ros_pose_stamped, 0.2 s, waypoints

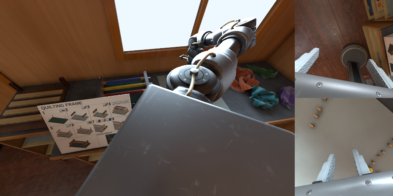R 101 -788 100, 0 0 -100, -16 -99 0, 40. L 539 333 417, 0 0 -100, 0 -100 0, 110. Base. Head -64 53. Camera 83 -67 702, 26 -55 -80, -90 -44 0
right_pose: {position: {x: 0.1012, y: -0.7877, z: 0.0999}, orientation: {x: 0.997, y: -0.082, z: 0.001, w: 0.000}}
right_gripper: {position: 0.0397}
left_pose: {position: {x: 0.5388, y: 0.3327, z: 0.4174}, orientation: {x: 1.000, y: 0.000, z: 0.000, w: 0.000}}
left_gripper: {position: 0.1100}
base: {forward: 0.0000, left: 0.0000, turn_left: 0.000}
head: {pan: -1.120, tilt: 0.919}

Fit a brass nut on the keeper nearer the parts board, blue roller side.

right_pose: {position: {x: -0.0189, y: -0.8355, z: 0.0542}, orientation: {x: 1.000, y: -0.007, z: 0.001, w: 0.001}}
left_pose: {position: {x: 0.5387, y: 0.3328, z: 0.4175}, orientation: {x: 1.000, y: 0.000, z: 0.000, w: 0.000}}
head: {pan: -1.112, tilt: 0.919}
